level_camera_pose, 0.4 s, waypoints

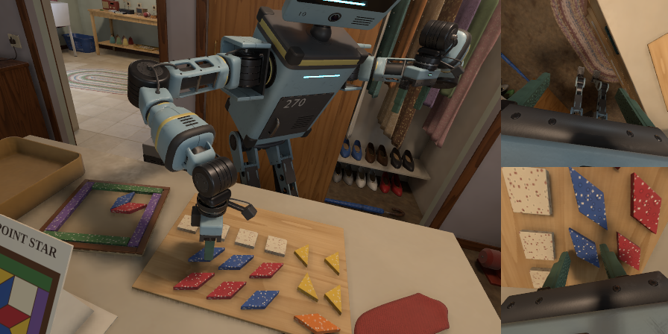R -42 537 482, -2 100 1, 8 1 -100, 51. L 526 250 848, 0 100 0, -85 0 -52, 110. Base. Camera 1362, 6 53 85, 99 -11 0
R490634371498600501508501400051 L631563462500600500415500448110 B500500500

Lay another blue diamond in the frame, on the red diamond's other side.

R489638370500600500508500400048
